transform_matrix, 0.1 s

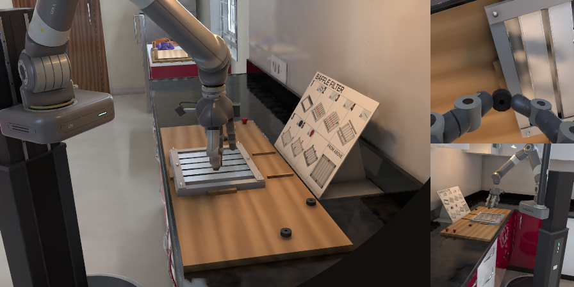R 552 111 125, 0 3 -100, -37 93 3, 19, tips 0 -23 175, 30 95 176, 0 20 178, -30 97 175. Base. Camera 1110 -828 586, -48 80 -36, 86 50 -3
matrix: -0.930 -0.367 0.000 0.552 -0.367 0.930 0.035 0.111 -0.013 0.032 -0.999 0.125; gripper: 0.019; thumb: 0.000 -0.023 0.175; index: 0.030 0.095 0.176; middle: 0.000 0.020 0.178; ring: -0.030 0.097 0.175
base: 0.000 0.000 0.000

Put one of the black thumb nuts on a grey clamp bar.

matrix: -0.791 -0.612 -0.019 0.504 -0.612 0.791 0.026 0.085 -0.001 0.032 -0.999 0.124; gripper: 0.004; thumb: 0.000 -0.015 0.173; index: 0.030 0.094 0.176; middle: 0.000 0.008 0.174; ring: -0.030 0.096 0.176
